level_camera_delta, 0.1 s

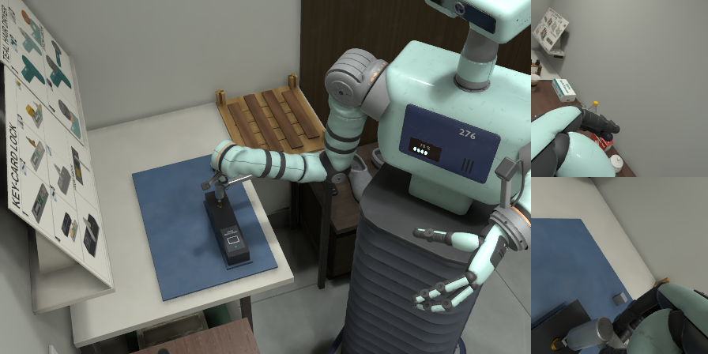R -146 1128 1082, 11 99 5, -43 0 90, 13, tips 11 26 104, 16 50 105, 3 51 105. L 190 642 454, -90 37 21, 15 -19 97, 81, tips 13 10 103, 18 -89 104, 3 -89 105. Base. Camera 1261, -2 72 70, 100 3 0

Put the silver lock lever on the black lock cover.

R502503492501512499488t502519493i501485494m500494497 L500500500500500500500 B500500500
